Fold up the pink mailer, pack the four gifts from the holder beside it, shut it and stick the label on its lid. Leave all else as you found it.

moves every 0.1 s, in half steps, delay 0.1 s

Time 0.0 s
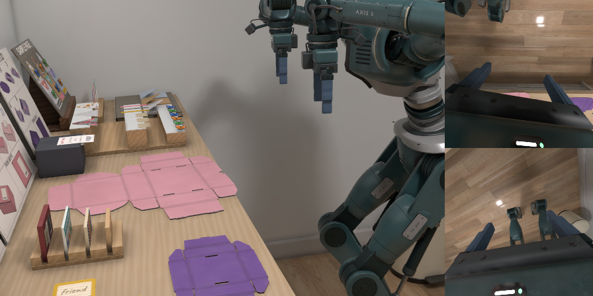C518 R542571627501600501502499600110e544527701 L556572545499600500498500400110e615527499

hold
R500494500 L500494500
R500482500e500482500 L500480500e500482500
R500464500e500464500 L500464500e500464500
R500450500e500452500 L500452500e500452500
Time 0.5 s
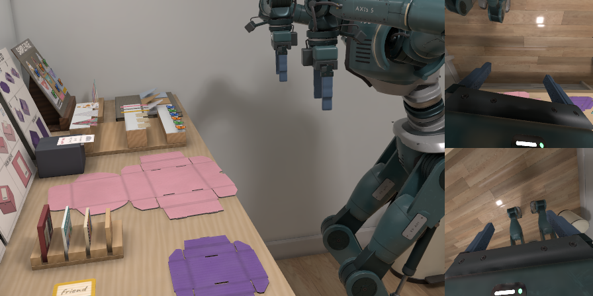C518 R542569627501600501502499600110e544526701 L556569545499600500497500400110e615525499

R500446500e501450498 L500448500e499448502
R500450500e500452500 L500450500e500452500
R500458500e500456500 L500456500e500456500
R500468500e499462502 L500468500e499464498
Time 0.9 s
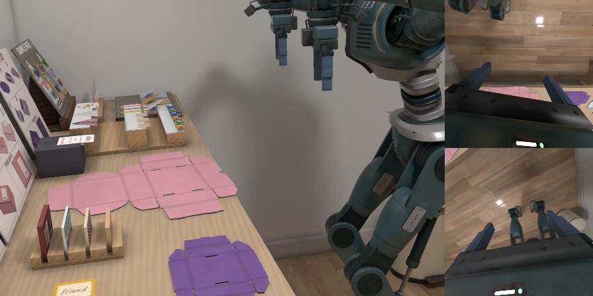C518 R542558627501600501502499600110e544516701 L556558545499600500498500400110e615515500

R500484500 L500484500
hold
hold
hold
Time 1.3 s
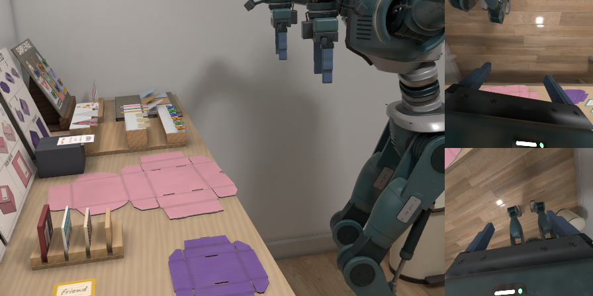C518 R542555627501600501502499600110e544511701 L556555545499600500497500400110e615511499

hold
hold
B502502501
B506506502
B511511504
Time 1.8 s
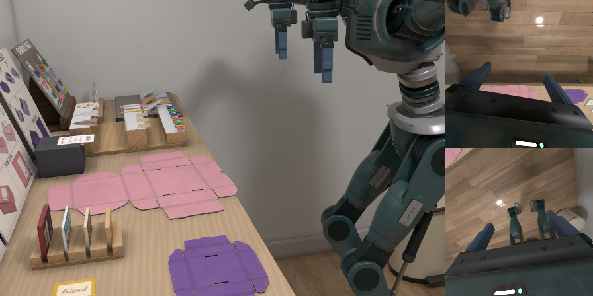C518 R542555627500600501502499600110e544511701 L556555545499600500498500400110e615511499

B516515506
B521520508
B525524509
B529528511
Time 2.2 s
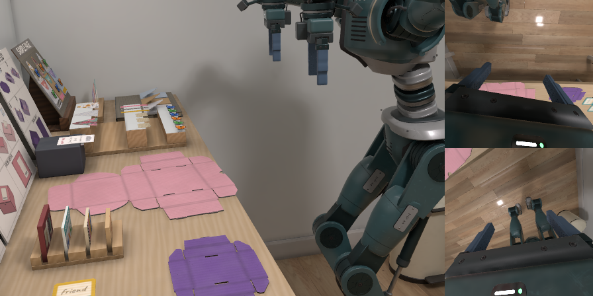C518 R536555620500600501501499600110e536511694 L551555538499600500499500400110e610510493

B532531512
B534534513
B536536514
B539537515
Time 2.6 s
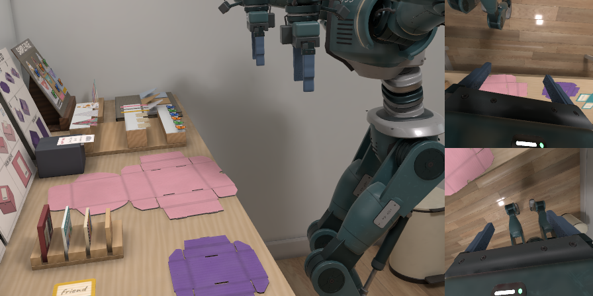C518 R523555604501600501497499600110e521511678 L541555523499600500503500400110e602510480

B540539515
B541540515
B540540515
B540539515
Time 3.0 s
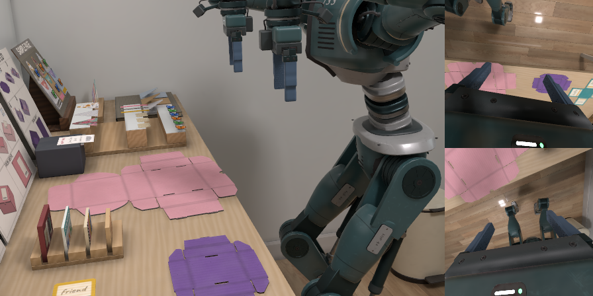C518 R507555583501600501493499600110e502511657 L529555503499600500507500400110e592511463

B539538515
B537536514
B534533513
B532531512
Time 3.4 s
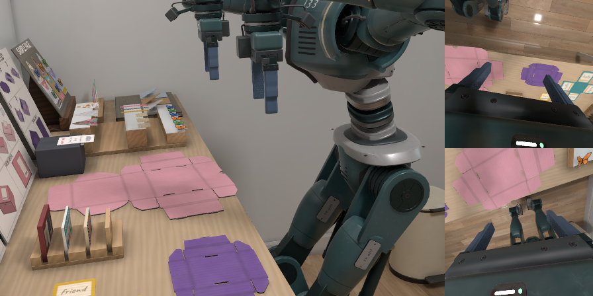C518 R493555562501600501489499599110e485511636 L518555483499600500511500401110e583511446

B529528511
B525524509
B521520508
B516516506
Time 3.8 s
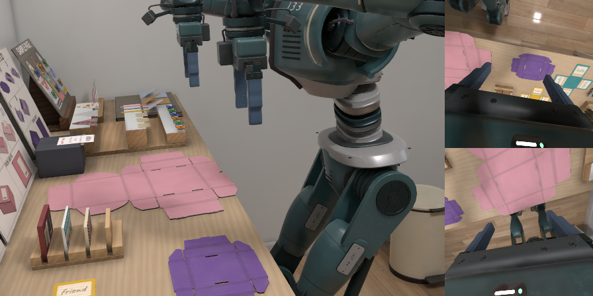C518 R483555546501600501485499599110e472511620 L510555468499600500514500401110e576511433

B511511504
B507506502
hold
hold
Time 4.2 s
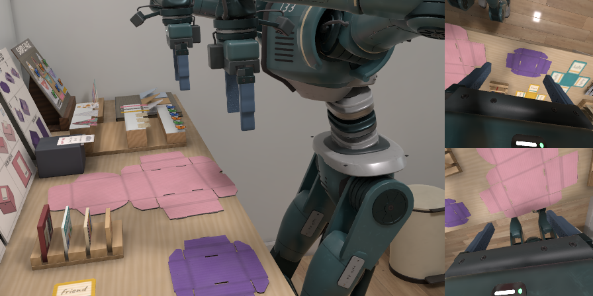C518 R479555539500600501484499599110e467511612 L507555461499600500516500401110e573511427

hold
hold
hold
hold
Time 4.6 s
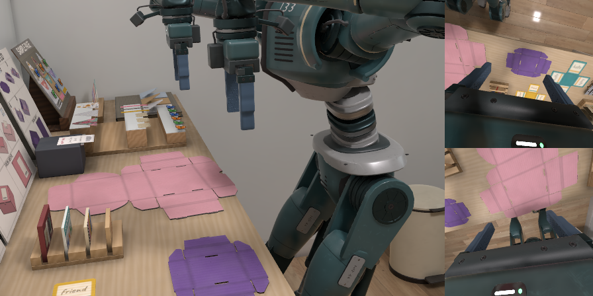C518 R479555539500600501484499599110e467511613 L507555462499600500516500401110e573510427

L498500499
L494502500501500502500
L486504498500500506500
L478504497500500513500e500506500
L468506496501502517500e502508499
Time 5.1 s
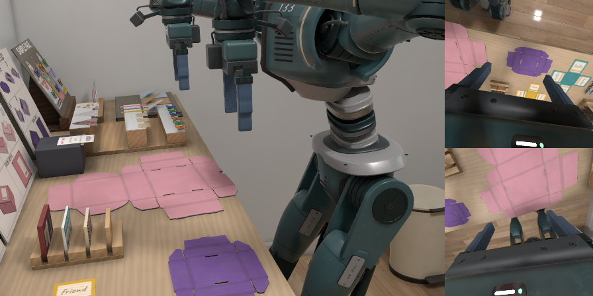C518 R478555539500600501484499599110e467511613 L505555462497600500516501401110e573511427

L459506496500502521500e501510498
L450506493501502525500e499514498
L444504493499502529500e499514498
L435502493500504534500e499516498
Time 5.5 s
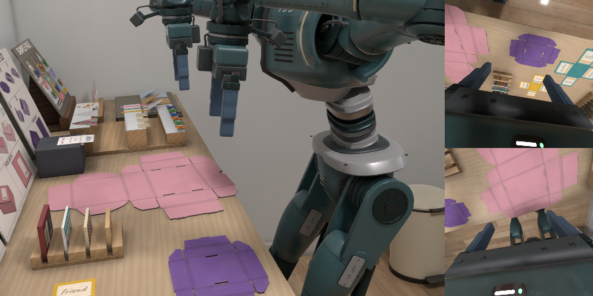C518 R478555539500600501484499599110e467511613 L497557460483599501514503401110e573513427

L429498493500506535500e495520496
L421492492498508539500
L418488496497510545500
L415480497496514549500
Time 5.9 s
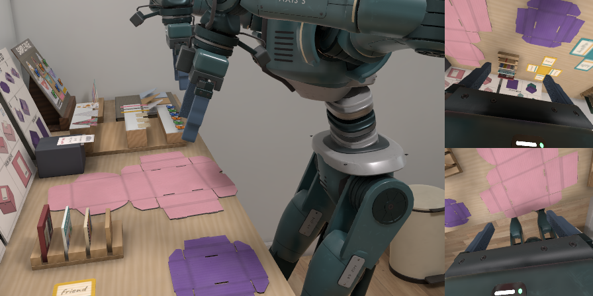C518 R478555539500600501484499599110e467511613 L483556459459591502509506401110e572517426

L414472501493516550500
L413464505490518553500e490536493
L415456512489522557500
L421446520486526559500
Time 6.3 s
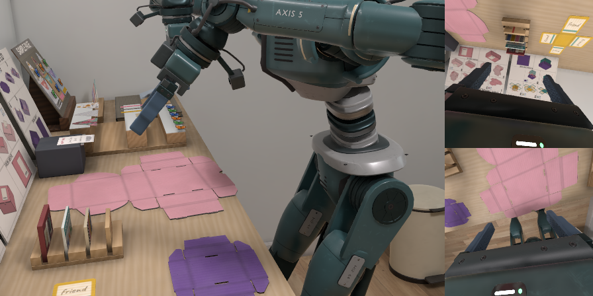C518 R478555539500600501484499599110e467511613 L465551459430571504496502400110e571523425

L429440528482528559500
L440436538475530561500
L457438545471532560500
Re502500501 L474444551467534555500e492510500
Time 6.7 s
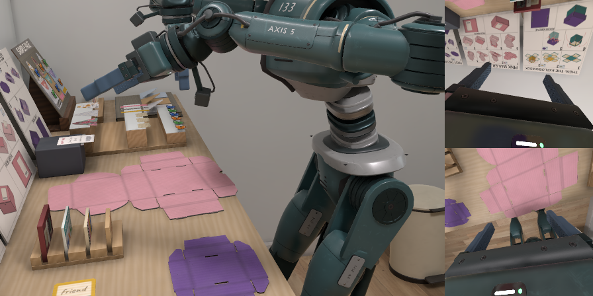C518 R478555539500600501484499599110e467511613 L449537465407533515478480405110e567530424

L488452553462532549500e490506499
L500462548459526544500e497502497
L511478545457524537500e502498501
L517484539455520532500e506494500
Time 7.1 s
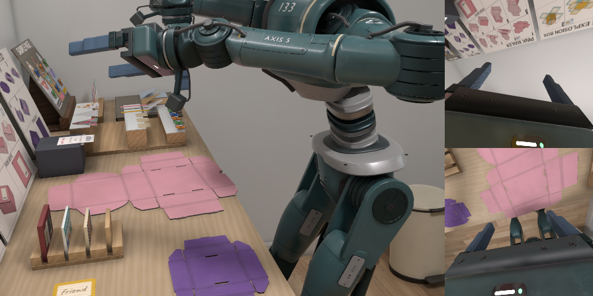C518 R478555539500600501484499599110e467511613 L447529475405509529471450418110e566531424

L519490533451514529500e508494500
L522496530451512529500
L523500526450512527500
L523502528450514527500
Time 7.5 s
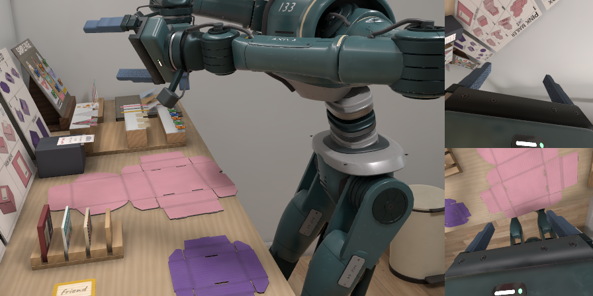C518 R478555539500600501484499599110e467511613 L451527482408499538477420444110e567529424

L524502532445516529500
L521504540440522532500
L518508550428530537500
L513516560413540545500e468526496
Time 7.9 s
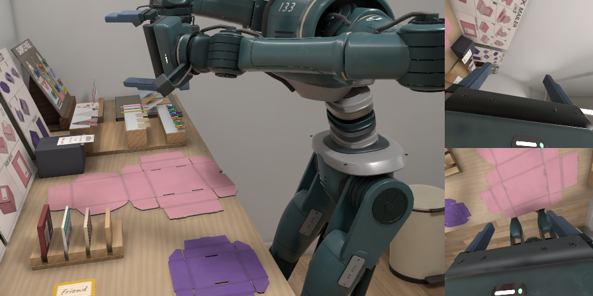C518 R478555539500600501484499599110e467511613 L456528489413499550491402482110e569528424

L505524564406548549500e447530496
L498528560408550547500e434520498
L496526553414554547500e427508501
L495524543421554547500e425504506
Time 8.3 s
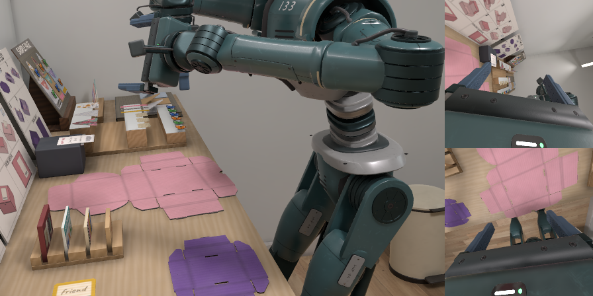C518 R478555539500600501484499599110e467510613 L458532502432512572528413541110e559533424

L498524535426554544500e426498509
L499524529429554541500e428490511
L500524521432554538500e428486516
L500526513436552533500e434484517
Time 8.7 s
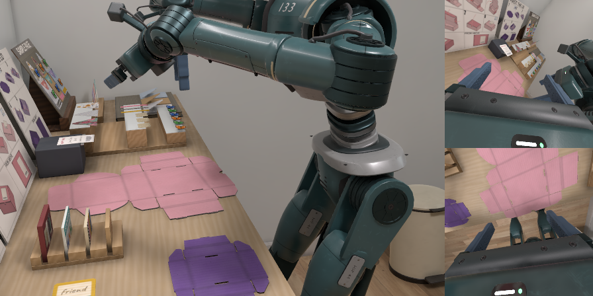C518 R478555539500600501484499599110e467511613 L457537509455537581570459558110e544532426

L504532507439552527500e438478519
L506538502441550522500e445476521
L509546497443546516500e447476523
L515560492442540505500e454478521
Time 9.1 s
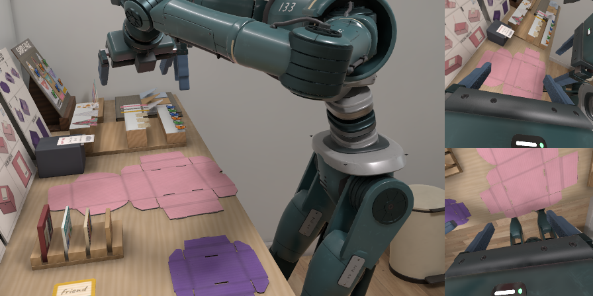C518 R478555539500600501484499599110e467511613 L457544511473565572593498536110e531528430

L525580487443530495500
L531592487451516489500
L537594488460502488500
L540586493471494487500
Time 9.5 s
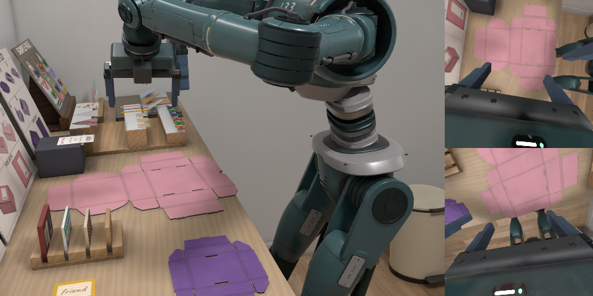C518 R478555539500600501484499599110e467511613 L462559509488588546599507513110e523525434

L537570497478492489500
L532554499486492491500
L527542500490494493500
L521530500493494496500
